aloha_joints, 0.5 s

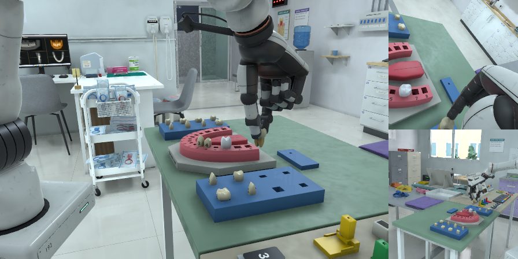R joints 8 12 90 15 76 -99, 636 50 132, 1 -2 -100, 54 84 -1, 7, tips 21 45 176, 23 84 178, 9 63 90, -14 60 80, -31 59 72. Torso joints 355. Base. Camera 571 -543 301, -12 95 -28, 99 12 -2
[0.134, 0.212, 1.570, 0.260, 1.330, -1.724, 0.05, 0.021, 0.045, 0.176, 0.023, 0.084, 0.178, 0.009, 0.063, 0.090, -0.014, 0.060, 0.080, -0.031, 0.059, 0.072, 0.355, 0.000, 0.000, 0.000]

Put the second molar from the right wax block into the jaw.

[-0.027, 0.379, 1.358, 0.055, 1.847, -2.373, 0.00, 0.023, 0.062, 0.171, 0.025, 0.069, 0.173, 0.009, 0.064, 0.089, -0.014, 0.061, 0.080, -0.030, 0.059, 0.073, 0.355, 0.000, 0.000, 0.000]
